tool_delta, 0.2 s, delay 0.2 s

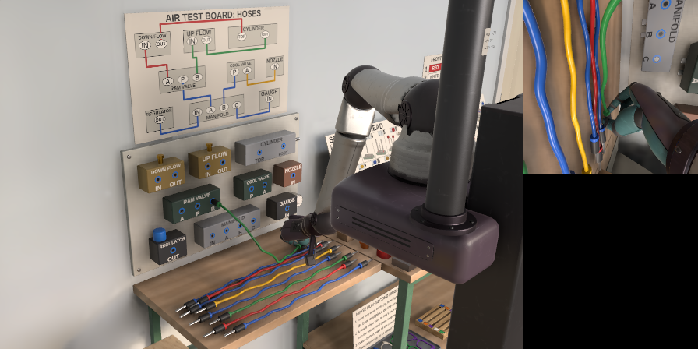R 111 741 1400, 26 70 66, -93 0 37, 3, tips 15 34 124, 16 60 125, 7 44 66, -9 41 58, -21 40 52. Base. Camera 1604, 0 35 94, 100 0 0

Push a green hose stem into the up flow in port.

R487498486500500500497t501508498i501492498m500500498r499501499l500500500 B500500500
